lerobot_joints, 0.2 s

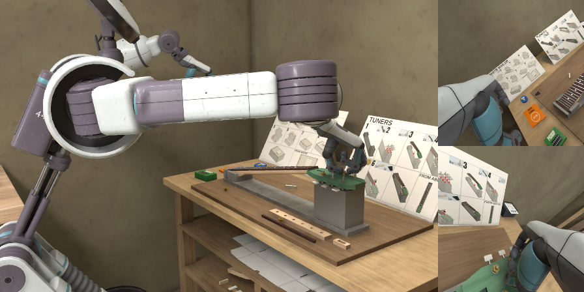R joints 126 45 -104 110 56 -89 106, 762 -202 168, 0 1 -100, 79 -62 -1, 0, tips 24 44 133, 27 71 136, 9 55 79. L joints 116 97 -68 121 85 -73 26, 562 517 352, 0 0 -100, -100 0 0, 42, tips 22 -16 147, 21 -101 148, 9 -55 93. Torso joints 426. Base. Camera -19 -1274 566, 33 92 -23, 94 -35 -4
{"right_j1.pos": 125.7, "right_j2.pos": 45.1, "right_j3.pos": -104.0, "right_j4.pos": 109.9, "right_j5.pos": 56.4, "right_j6.pos": -88.7, "right_j7.pos": 105.9, "right_grip.pos": 0, "right_thumb_x.pos": 24.5, "right_thumb_y.pos": 43.8, "right_thumb_z.pos": 133.4, "right_index_x.pos": 27.0, "right_index_y.pos": 71.3, "right_index_z.pos": 135.6, "right_middle_x.pos": 8.9, "right_middle_y.pos": 55.1, "right_middle_z.pos": 78.9, "left_j1.pos": 115.6, "left_j2.pos": 97.0, "left_j3.pos": -67.8, "left_j4.pos": 121.2, "left_j5.pos": 84.7, "left_j6.pos": -72.7, "left_j7.pos": 26.1, "left_grip.pos": 35, "left_thumb_x.pos": 21.8, "left_thumb_y.pos": -15.6, "left_thumb_z.pos": 146.8, "left_index_x.pos": 21.5, "left_index_y.pos": -100.6, "left_index_z.pos": 148.4, "left_middle_x.pos": 8.9, "left_middle_y.pos": -54.6, "left_middle_z.pos": 92.8, "t1.pos": 426.2, "forward.pos": 0.0, "left.pos": 0.0, "turn_left.pos": 0.0}

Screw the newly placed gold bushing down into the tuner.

{"right_j1.pos": 124.5, "right_j2.pos": 41.4, "right_j3.pos": -102.6, "right_j4.pos": 106.9, "right_j5.pos": 59.4, "right_j6.pos": -98.0, "right_j7.pos": 117.0, "right_grip.pos": 0, "right_thumb_x.pos": 24.4, "right_thumb_y.pos": 45.3, "right_thumb_z.pos": 132.4, "right_index_x.pos": 26.9, "right_index_y.pos": 70.4, "right_index_z.pos": 135.0, "right_middle_x.pos": 8.9, "right_middle_y.pos": 55.1, "right_middle_z.pos": 78.6, "left_j1.pos": 115.6, "left_j2.pos": 97.0, "left_j3.pos": -67.8, "left_j4.pos": 121.4, "left_j5.pos": 84.7, "left_j6.pos": -72.7, "left_j7.pos": 26.2, "left_grip.pos": 35, "left_thumb_x.pos": 20.9, "left_thumb_y.pos": -16.4, "left_thumb_z.pos": 146.6, "left_index_x.pos": 21.4, "left_index_y.pos": -100.5, "left_index_z.pos": 148.4, "left_middle_x.pos": 8.9, "left_middle_y.pos": -54.6, "left_middle_z.pos": 92.3, "t1.pos": 426.3, "forward.pos": 0.0, "left.pos": 0.0, "turn_left.pos": 0.0}
